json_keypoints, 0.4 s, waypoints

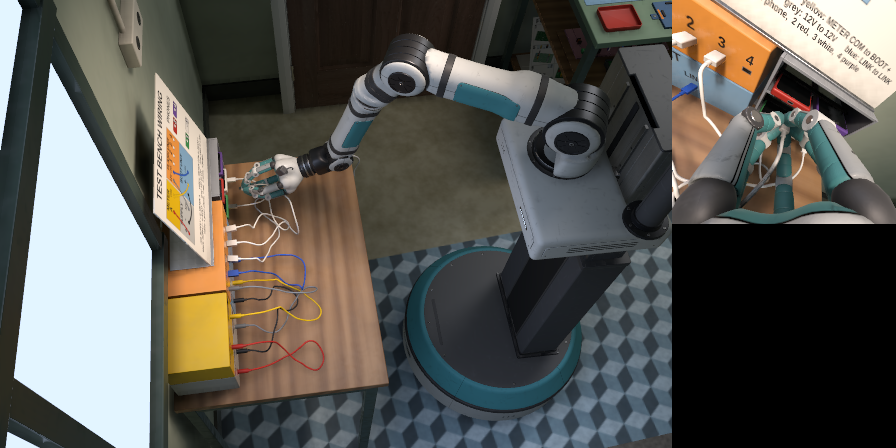R 761 -185 907, 95 11 -28, -2 -92 -40, 7, tips 0 -12 146, 10 -3 146, 7 10 146, -6 8 146, -9 -3 146. Base. Camera 626 781 2360, -5 -49 -87, -99 11 0
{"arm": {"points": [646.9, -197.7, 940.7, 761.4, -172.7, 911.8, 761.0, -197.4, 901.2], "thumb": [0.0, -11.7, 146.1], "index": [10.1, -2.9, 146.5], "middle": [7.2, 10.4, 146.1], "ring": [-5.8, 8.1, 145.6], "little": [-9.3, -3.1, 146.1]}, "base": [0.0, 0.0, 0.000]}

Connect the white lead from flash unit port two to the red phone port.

{"arm": {"points": [673.5, -196.7, 932.9, 788.0, -175.6, 902.3, 787.5, -194.0, 894.3], "thumb": [0.0, 0.3, 138.1], "index": [-7.6, 2.8, 134.3], "middle": [-2.9, -4.8, 134.3], "ring": [3.8, -6.1, 135.2], "little": [7.9, 2.5, 134.3]}, "base": [0.1, 0.0, 0.000]}
